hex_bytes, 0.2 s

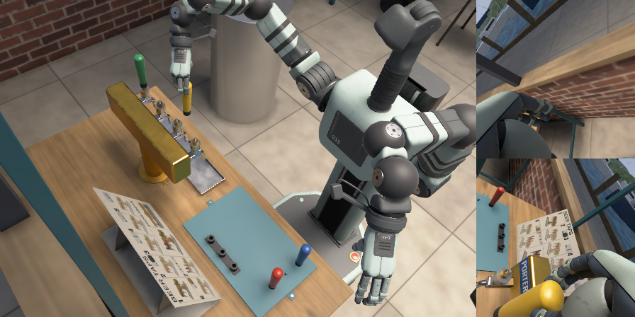R -99 821 838, 2 100 -1, -7 0 -100, 25, tips 13 20 104, 20 59 106, 5 58 105, -8 36 47. L 270 695 247, -1 100 -1, 8 1 100, 81, tips 13 10 103, 18 -89 104, 3 -89 105, -11 -90 102. Base. Camera 1237, 5 81 58, 100 -7 0

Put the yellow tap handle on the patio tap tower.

6186B67F380B819833DF1800800800800800800800800800800800800800800800800800800000800800800800800800800800800800800800800800800
